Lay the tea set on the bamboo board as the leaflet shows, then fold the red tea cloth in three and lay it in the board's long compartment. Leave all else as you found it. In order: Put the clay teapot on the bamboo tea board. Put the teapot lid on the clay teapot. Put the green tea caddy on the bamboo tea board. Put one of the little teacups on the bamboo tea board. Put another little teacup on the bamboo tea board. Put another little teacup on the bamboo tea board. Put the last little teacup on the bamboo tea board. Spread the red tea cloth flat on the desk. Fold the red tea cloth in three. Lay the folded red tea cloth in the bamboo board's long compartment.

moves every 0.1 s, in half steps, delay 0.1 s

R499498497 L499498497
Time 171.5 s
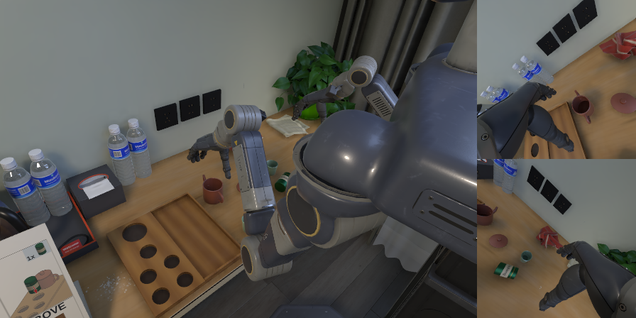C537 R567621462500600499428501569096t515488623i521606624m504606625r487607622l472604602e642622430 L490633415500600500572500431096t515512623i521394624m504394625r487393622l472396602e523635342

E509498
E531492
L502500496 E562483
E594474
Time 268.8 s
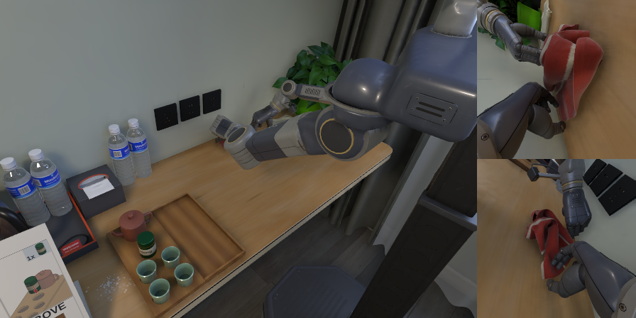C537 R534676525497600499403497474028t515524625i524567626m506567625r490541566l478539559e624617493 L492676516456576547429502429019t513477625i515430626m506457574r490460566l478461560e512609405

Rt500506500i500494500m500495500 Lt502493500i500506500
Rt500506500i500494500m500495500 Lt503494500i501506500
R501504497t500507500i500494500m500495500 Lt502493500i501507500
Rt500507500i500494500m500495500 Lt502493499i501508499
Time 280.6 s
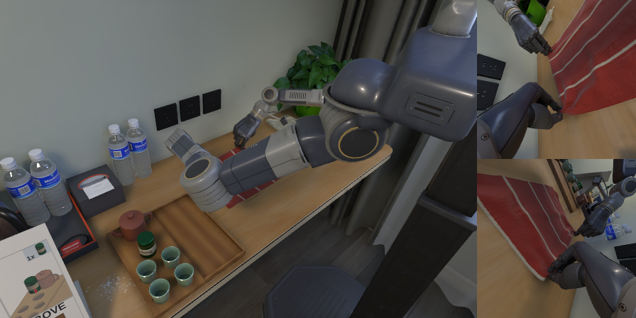C537 R512673499472594518444500417000t514539625i524549625m504548626r490542556l478542551e612615493 L468673461472594519443500418000t514459625i517445627m506455563r489457556l478458551e491603362

L500496500
Lt503482493i503521492
hold
Rt502512495i498497498m502498497r500500502l500499501 Lt503489496i502514495m500500503r500501502l500501501
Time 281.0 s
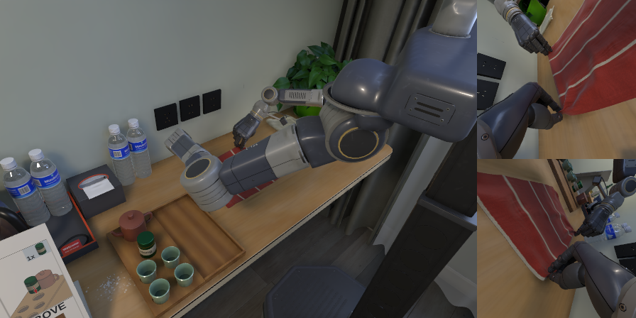C537 R512674499472594519443500418000t514539625i524549625m504547625r490542556l478542551e611615493 L467674461472594519443500418000t513459625i516445627m506455563r489457556l478458551e491603363

Rt501498499i500510501m502510500r500499504l501499503 Lt502503499i500499498m500501506r500501503l501501503
R502498499t501488500i500512500m502518501r500499506l501497506 Lt502513500i499489499m500501511r500502508l501502507
Rt501485501i500517500m501518502r500499504l501498507 Lt502515500i499484500l500501505
Rm500511500 Lt501512500i499488500l500501503
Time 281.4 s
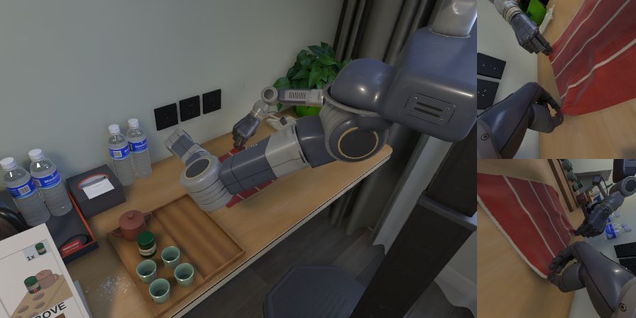C537 R512674500472594519443500418004t515537624i524556626m506556625r490541560l479540554e611615493 L467674461472594519443500418000t514463624i516443625m506456569r490458560l479460554e491603363

Rt500496500i499507500r500500502 Lt500505500i500496500r500501503l500500502
Ri500501500r500500502l500500501 Lt500501500i500501499r500500502
Rr500500502 Li500501500r500500501l501500502
Rr500500502 Lr500500501
R502496499 L500496500
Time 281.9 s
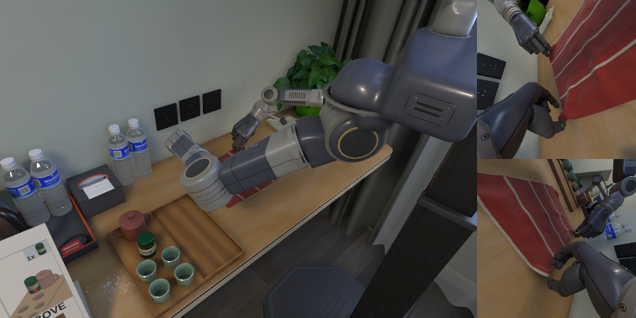C537 R512674500472594519443500418026t515526625i524567625m506567625r490541564l478539559e611615493 L467674461472594519443500418015t515474624i515432625m506456574r490459566l479461559e491603363

R497486504r500499501 L496486505
R492472511r500499501 L492472511
R488460515 L490460515
R488456515 L489456517
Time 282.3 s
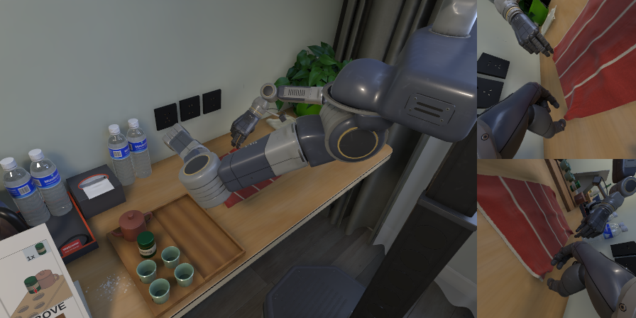C537 R510670501472594519443500418026t515526625i524567625m506567625r490540566l478539559e610613494 L465670463472594519443500418014t515474624i515432626m506456574r490459566l479461559e490601364

R489462513 L490462515e489476517
R491472509 L494472510
R496484505 L496484505
hold
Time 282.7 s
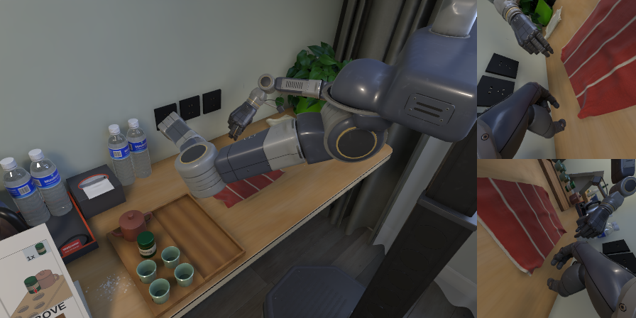C537 R508662504472594519443500418026t515526625i524567625m506567625r490540566l478539559e608609496 L463663466472594519443500418014t515474624i515432626m506456574r490459566l479461559e488597366

hold
hold
L504498498
hold
R505498502 L502498499
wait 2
